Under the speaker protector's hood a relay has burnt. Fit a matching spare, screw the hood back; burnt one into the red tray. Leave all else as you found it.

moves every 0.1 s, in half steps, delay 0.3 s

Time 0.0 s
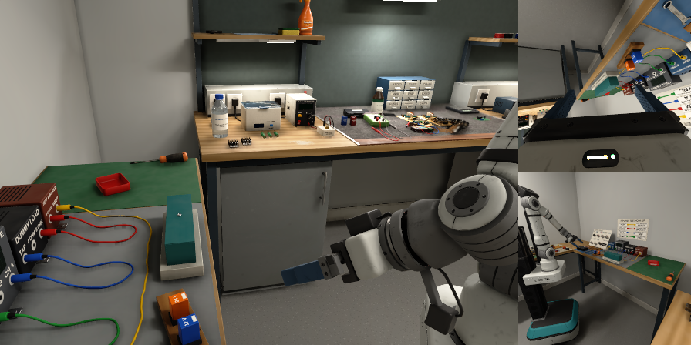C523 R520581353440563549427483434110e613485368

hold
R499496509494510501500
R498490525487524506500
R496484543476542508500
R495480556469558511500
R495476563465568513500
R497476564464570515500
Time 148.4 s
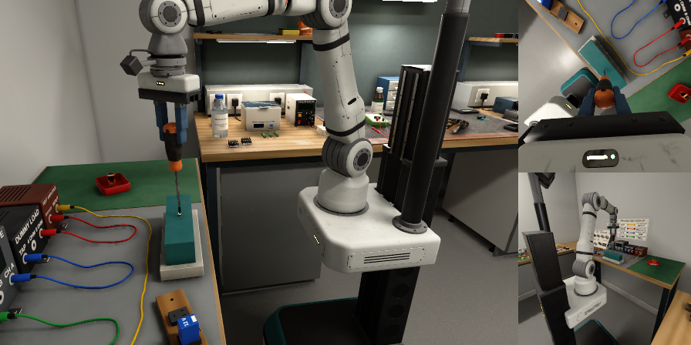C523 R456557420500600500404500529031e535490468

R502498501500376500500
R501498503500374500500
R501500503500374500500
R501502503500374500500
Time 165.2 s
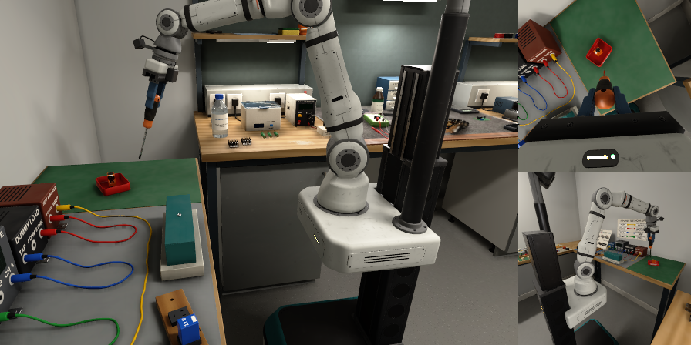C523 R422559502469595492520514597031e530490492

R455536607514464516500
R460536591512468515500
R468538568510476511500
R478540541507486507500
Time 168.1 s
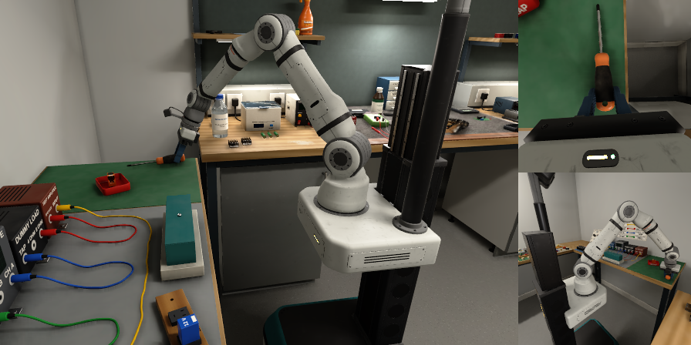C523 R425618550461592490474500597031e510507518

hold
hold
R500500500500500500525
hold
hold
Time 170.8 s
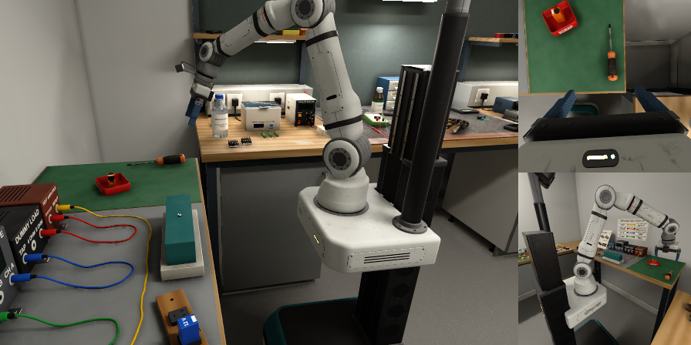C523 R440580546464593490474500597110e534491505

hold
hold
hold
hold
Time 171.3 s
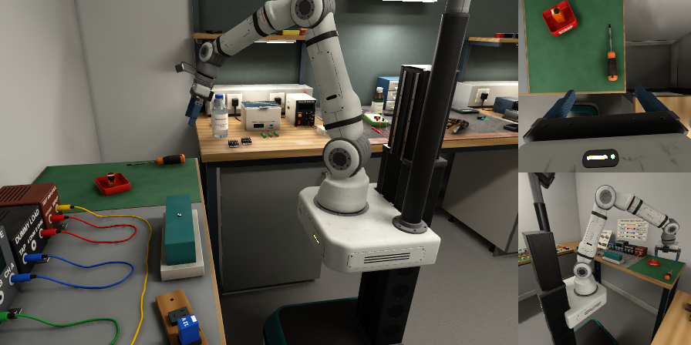C523 R440580546464593490474500597110e534491505

done
